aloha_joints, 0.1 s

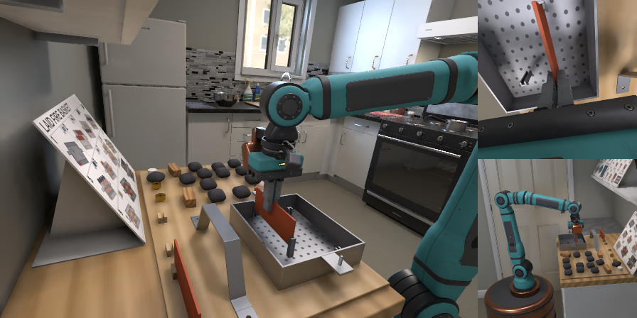R joints 6 -12 114 0 78 71, 525 -51 83, 0 0 -100, 98 22 0, 4. Camera 716 420 355, -22 -92 -32, -98 20 7
[0.109, -0.214, 1.982, 0.000, 1.370, 1.243, 0.03]

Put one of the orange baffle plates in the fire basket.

[0.110, -0.209, 2.014, 0.001, 1.334, 1.243, 0.00]
